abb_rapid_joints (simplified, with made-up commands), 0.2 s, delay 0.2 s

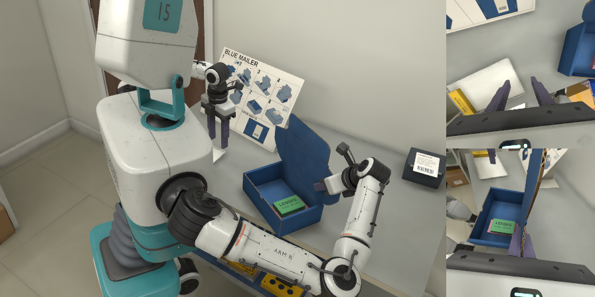R joints 62 40 -55 89 99 -77 -51, 512 -82 127, 0 67 -74, 100 1 2, 2. L joints 82 70 -77 132 92 -95 76, 335 272 119, 0 -1 -100, 26 -97 1, 58. Torso joints 314. Base. Camera -132 -753 951, 34 72 -61, 91 -42 1
T_ROB_R: MoveAbsJ [61.7,39.7,-54.7,89.0,99.3,-77.1,-50.9], v10, fine, tool0;
T_ROB_R: g_MoveTo 2.5;
T_ROB_L: MoveAbsJ [82.2,70.2,-77.0,131.7,91.7,-95.3,76.2], v10, fine, tool0;
T_ROB_L: g_MoveTo 57.7;
Set_torso [314.0];
Set_base [0.0,0.0,0.0];

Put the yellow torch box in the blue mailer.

T_ROB_R: g_MoveTo 0.4;
T_ROB_L: MoveAbsJ [80.5,97.0,-77.4,133.5,93.1,-91.5,59.3], v600, fine, tool0;
